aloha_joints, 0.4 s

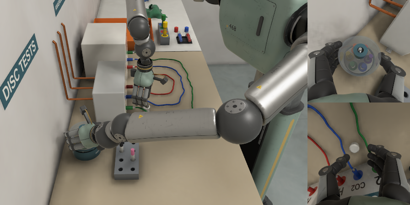R joints 80 50 -98 126 -80 -15 121, 391 -216 70, 1 0 -100, 73 69 1, 44, tips 0 -32 145, 23 30 147, 0 30 147, -23 30 147. L joints 73 17 -97 63 -26 19 150, 672 -102 89, 17 -78 -60, -98 -20 -2, 94, tips 0 59 145, 23 -48 147, 0 -53 146, -23 -51 146. Torso joints 815. Base. Camera 778 644 790, -35 -70 -62, -90 44 2
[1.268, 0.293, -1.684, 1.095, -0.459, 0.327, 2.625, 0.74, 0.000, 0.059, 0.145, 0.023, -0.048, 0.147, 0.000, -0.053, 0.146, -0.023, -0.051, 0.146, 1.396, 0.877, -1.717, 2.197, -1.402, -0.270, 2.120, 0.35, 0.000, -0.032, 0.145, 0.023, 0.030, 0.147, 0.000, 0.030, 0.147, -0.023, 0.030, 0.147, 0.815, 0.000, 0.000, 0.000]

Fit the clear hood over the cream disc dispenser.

[1.254, 0.283, -1.687, 1.075, -0.452, 0.332, 2.612, 0.63, 0.000, 0.041, 0.145, 0.023, -0.041, 0.147, 0.000, -0.040, 0.147, -0.023, -0.040, 0.146, 1.396, 0.877, -1.717, 2.197, -1.402, -0.270, 2.120, 0.35, 0.000, -0.032, 0.145, 0.023, 0.030, 0.147, 0.000, 0.030, 0.147, -0.023, 0.030, 0.147, 0.815, 0.000, 0.000, 0.000]
